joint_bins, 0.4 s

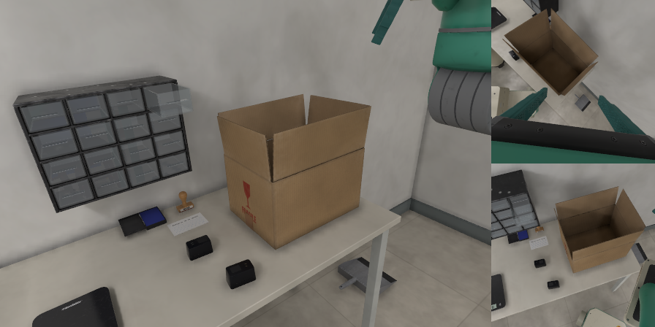R joints 53 104 -46 118 -60 96 -4, 467 101 567, 17 36 -92, 98 -15 13, 128. Camera -505 265 603, 88 23 -41, 22 -97 -7

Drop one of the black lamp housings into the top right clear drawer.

125 131 128 138 130 123 139 167
